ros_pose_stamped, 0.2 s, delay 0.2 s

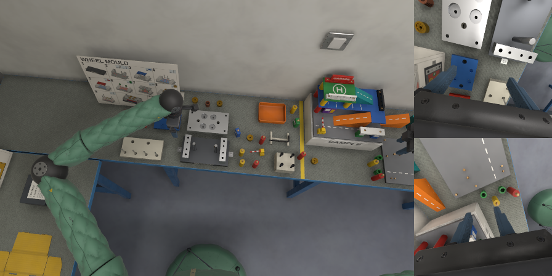R 643 -800 173, 0 0 -100, -96 28 0, 44. L 763 123 135, 0 0 -100, -99 10 0, 102. Base. Camera 280 -7 1248, 35 0 -94, 0 -100 0
right_pose: {position: {x: 0.6434, y: -0.7996, z: 0.1728}, orientation: {x: 0.602, y: -0.799, z: 0.000, w: 0.001}}
right_gripper: {position: 0.0437}
left_pose: {position: {x: 0.7631, y: 0.1230, z: 0.1348}, orientation: {x: 0.670, y: -0.742, z: -0.001, w: 0.002}}
left_gripper: {position: 0.1019}
base: {forward: 0.0000, left: 0.0000, turn_left: 0.000}

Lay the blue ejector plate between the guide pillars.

right_pose: {position: {x: 0.6432, y: -0.7999, z: 0.1725}, orientation: {x: 0.602, y: -0.799, z: 0.000, w: 0.001}}
left_pose: {position: {x: 0.8185, y: 0.1745, z: 0.1110}, orientation: {x: 0.670, y: -0.742, z: -0.001, w: 0.000}}
